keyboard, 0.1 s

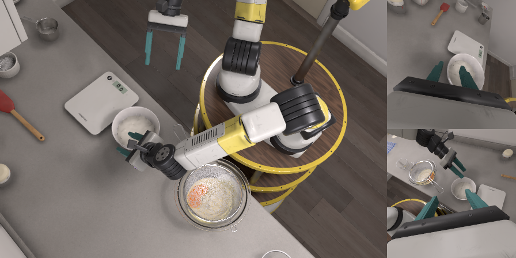R 13 1006 711, -7 76 -64, -99 0 11, 80. L -87 1185 523, -51 70 50, 54 -19 82, 48. Camera 1308, 9 89 44, 99 -10 0

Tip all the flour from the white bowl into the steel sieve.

L> x3
